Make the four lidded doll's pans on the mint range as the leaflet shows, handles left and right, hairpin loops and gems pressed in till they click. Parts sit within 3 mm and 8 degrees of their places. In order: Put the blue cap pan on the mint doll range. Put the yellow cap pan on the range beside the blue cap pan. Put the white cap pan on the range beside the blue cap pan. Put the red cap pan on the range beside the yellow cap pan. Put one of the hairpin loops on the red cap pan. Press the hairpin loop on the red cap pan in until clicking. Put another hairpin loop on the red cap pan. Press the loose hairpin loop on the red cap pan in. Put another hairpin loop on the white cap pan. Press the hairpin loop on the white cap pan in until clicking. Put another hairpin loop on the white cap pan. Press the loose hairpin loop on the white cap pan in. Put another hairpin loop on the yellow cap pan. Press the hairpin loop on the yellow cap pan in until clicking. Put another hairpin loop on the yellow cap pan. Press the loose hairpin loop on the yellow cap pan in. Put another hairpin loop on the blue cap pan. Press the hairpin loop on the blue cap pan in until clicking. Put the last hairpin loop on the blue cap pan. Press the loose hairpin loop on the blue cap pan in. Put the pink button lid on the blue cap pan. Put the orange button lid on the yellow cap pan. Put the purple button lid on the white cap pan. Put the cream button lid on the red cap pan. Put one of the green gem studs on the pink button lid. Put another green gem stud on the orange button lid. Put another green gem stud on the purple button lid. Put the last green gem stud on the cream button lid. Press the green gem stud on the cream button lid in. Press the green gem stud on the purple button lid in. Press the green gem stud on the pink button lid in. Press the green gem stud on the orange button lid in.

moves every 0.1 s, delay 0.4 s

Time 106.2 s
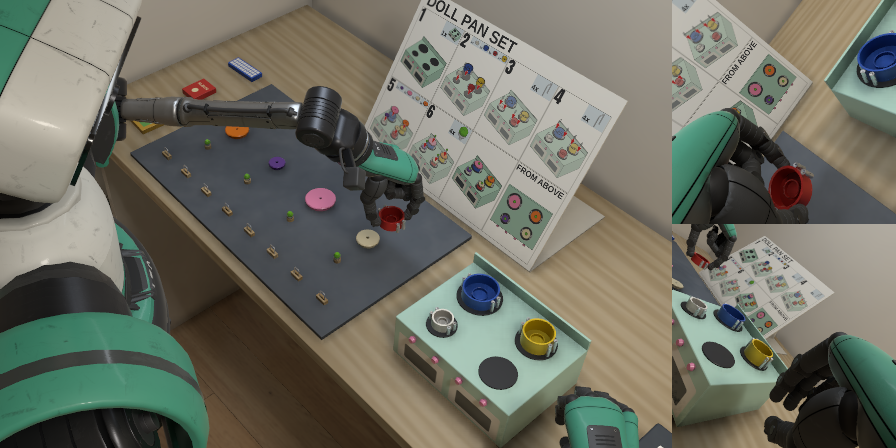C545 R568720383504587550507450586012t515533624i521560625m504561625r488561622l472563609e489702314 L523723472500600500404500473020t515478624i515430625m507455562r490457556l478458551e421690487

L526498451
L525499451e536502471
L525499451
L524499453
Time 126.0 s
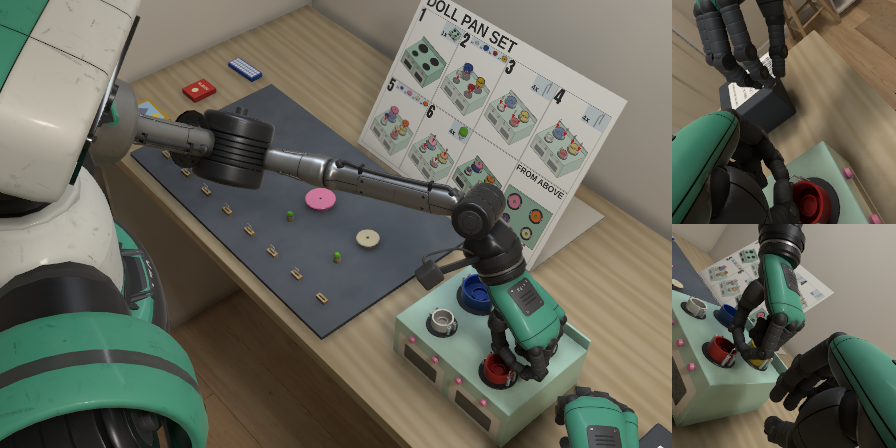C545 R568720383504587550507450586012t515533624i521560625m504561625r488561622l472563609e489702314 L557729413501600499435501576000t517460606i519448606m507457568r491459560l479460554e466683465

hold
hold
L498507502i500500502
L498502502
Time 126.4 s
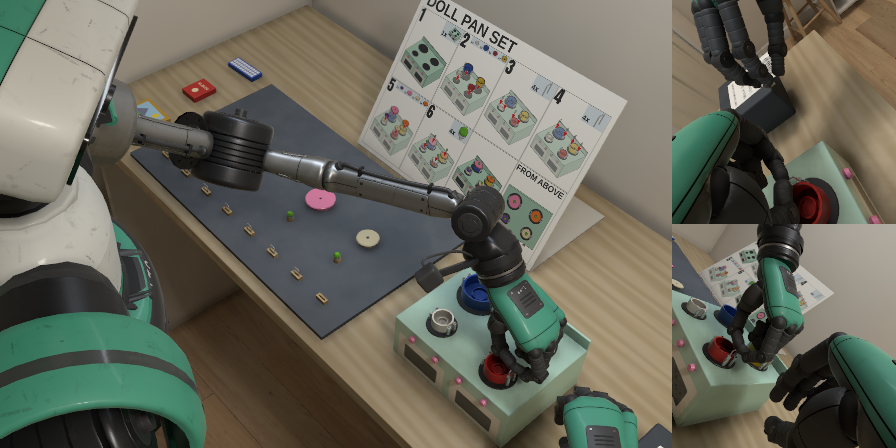C545 R568720383504587550507450586012t515533624i521560625m504561625r488561622l472563609e489702314 L557729413501600499435502576000t517460605i520449605m507457568r491459560l479460554e466683464

L499498501
L499493500
L499492500
hold
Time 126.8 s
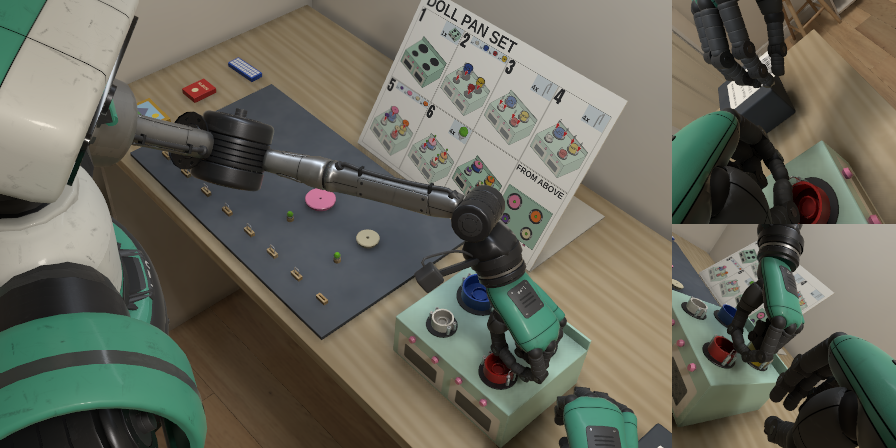C545 R568720383504587550507450586012t515533624i521560625m504561625r488561622l472563609e489702314 L557729413501600499435501576000t517460605i520448605m507457568r491459560l479460554e466683465

Li500502500
L500499500
hold
Lt500498499i500502499
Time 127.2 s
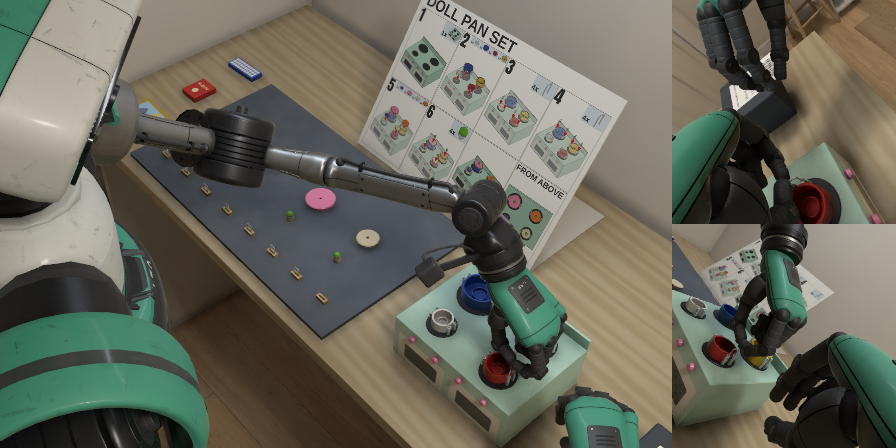C545 R568720383504587550507450586012t515533624i521560625m504561625r488561622l472563609e489702314 L557727413500600500435500576000t517460606i519447607m507457568r491459560l479460554e466682465

hold
L499496501500498500500t501500500i500499500m500500501r499500502l500500501
L498492502500496500500t500504501i499494500m500500502l500501504
L492493506500493499500t500507501i499491500m500499504r500500502
L484496512500489499500r500500502l500501504e482504520
L476498518500486500500m500500502r500500502l500500502
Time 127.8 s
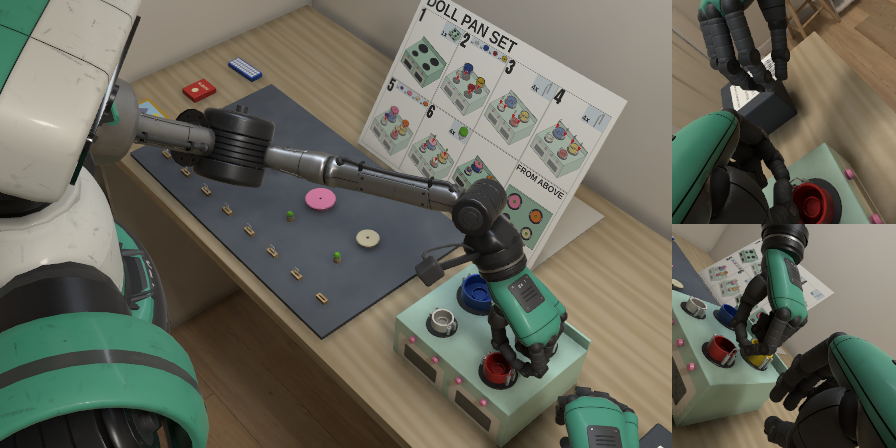C545 R568720383504587550507450586012t515533624i521560625m504561625r488561622l472563609e489702314 L557727413500600500435500576000t517460606i519448608m507457568r491459560l479460554e466682465

L471499521499484500500m499500502r500500502
L469500523499482499500r500500502
L469500523500482499500
L469500523500482500500m500500501
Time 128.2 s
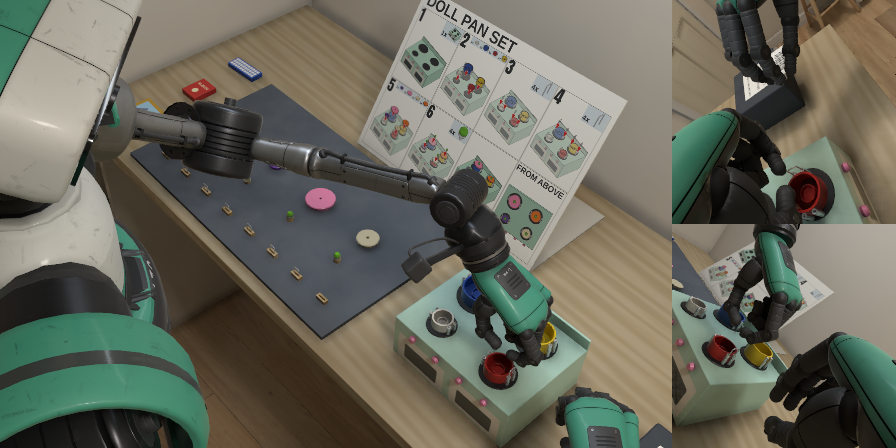C545 R568721383504587550507450586012t515533624i521560625m504561625r488561622l472563609e489702314 L552724417501600500425501567003t517466607i518440608m507456572r490459563l478461559e462683470

L469501523500482500500
L469501524500482500500
L469501524500483501500
L469501524500483500500
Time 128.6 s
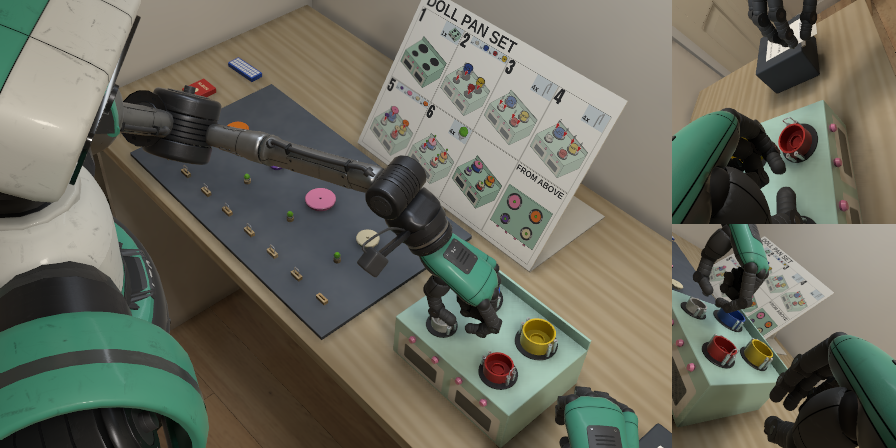C545 R568720383504587550507450586012t515533624i521560625m504561625r488561622l472563609e489702314 L539724427503600500411503545004t517467607i518439608m506456574r490459565l478461560e447686481

L469502524500482500500
L470504523500482500500
L471507522500482500500e471490510
L471511522500482501500
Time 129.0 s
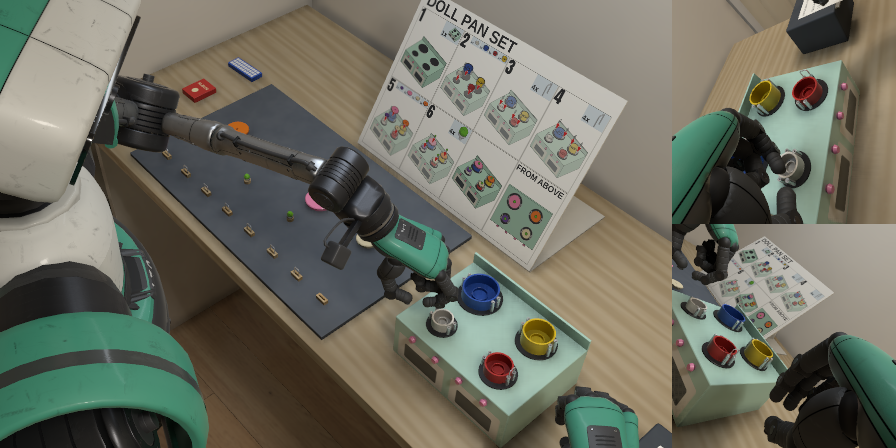C545 R568720383504587550507450586012t515533624i521560625m504561625r488561622l472563609e489702314 L525724437504600501402504519004t517467607i518439608m506456574r490459566l478461560e431686488

L471514522500482501500
L472516522501482500500
L472518521501482500500
L472518521500482500500
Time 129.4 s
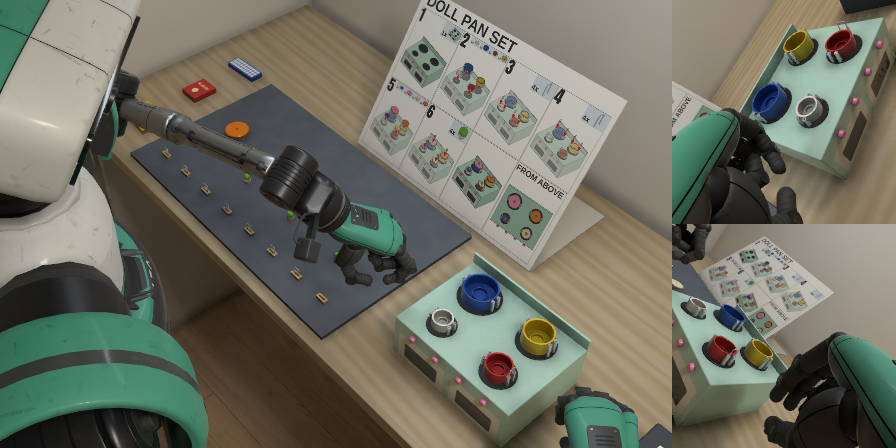C545 R568720383504587550507450586012t515533624i521560625m504561625r488561622l472563609e489702314 L512726447505600501400505492004t517467607i518439608m506456574r490459566l478461560e417683493

L472518521500482500500
L472518520500482500500
L473518521500482500500
L474517520501483500500
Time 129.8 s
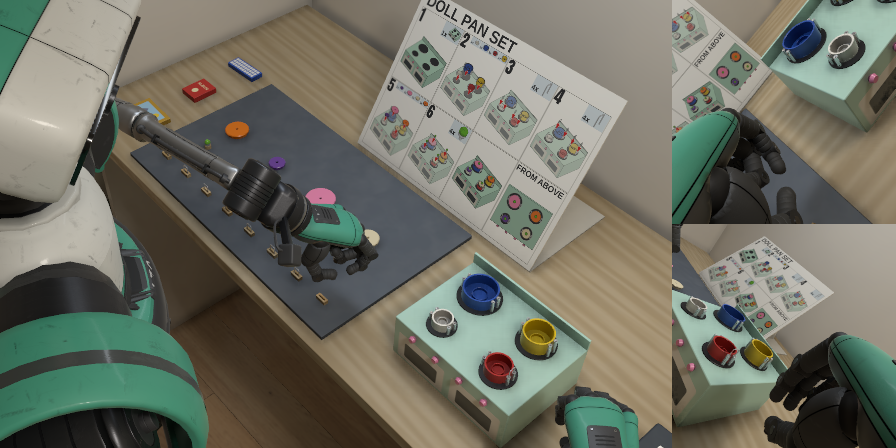C545 R568720383504587550507450586012t515533624i521560625m504561625r488561622l472563609e489702314 L500733456505600503406506465004t517467607i518439608m506456574r490459566l478461560e405679495

L476515517501485500500
L483511513500489500500
L490506508500493500500e498495502
L495503503
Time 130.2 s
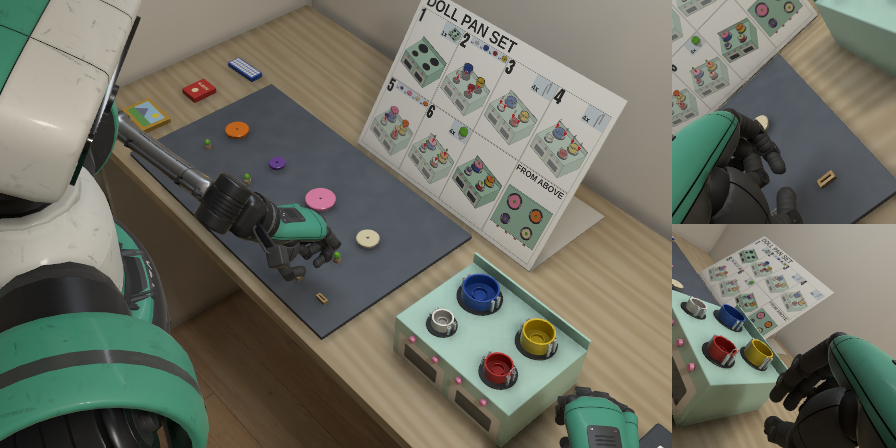C545 R568720383504587550507450586012t515533624i521560625m504561625r488561622l472563609e489702314 L488741465505600504419506442004t517467607i518439608m506456574r490459566l478461560e397674496

hold
hold
hold
L502501502
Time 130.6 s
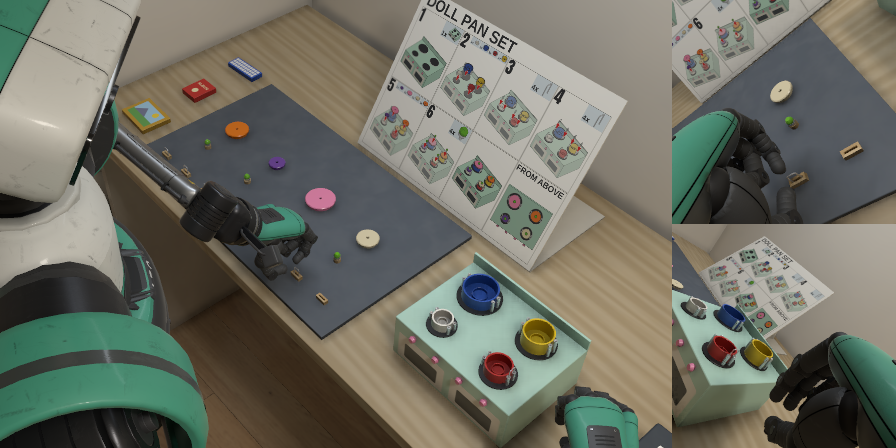C545 R568720383504587550507450586012t515533624i521560625m504561625r488561622l472563609e489702314 L482745470505600505428507431004t517467607i518439608m506456574r490459566l478461560e394672496

L504504504
L506508506
L507511507500499500500
L504511505
L501508502
